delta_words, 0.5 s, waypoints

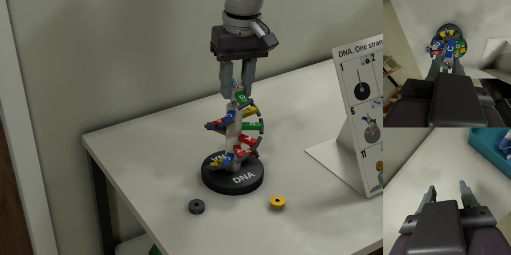R 911 517 1391, 8 80 59, 99 0 -14, 60. L 76 515 911, -5 100 -1, 96 5 27, 31. Base. Camera 1522, -1 55 84, 100 1 0

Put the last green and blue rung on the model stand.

R right 0 tipaway 0 L down 7 tipright 1 close 10 B500500500
